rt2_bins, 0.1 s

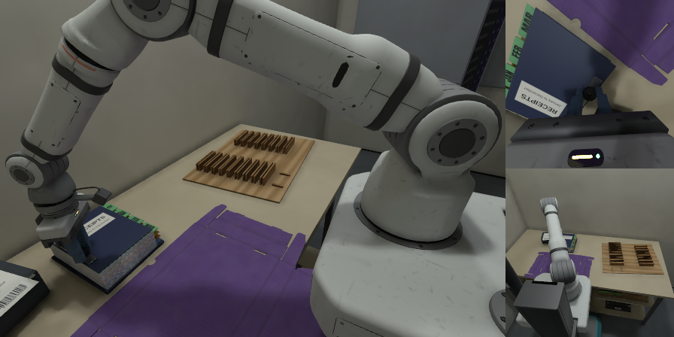R 660 242 87, 1 0 -100, -60 80 0, 23. Base. Camera 123 434 535, 40 -76 -51, -89 -45 -3

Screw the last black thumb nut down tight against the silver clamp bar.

0 128 128 128 128 128 128 166 128 128 128
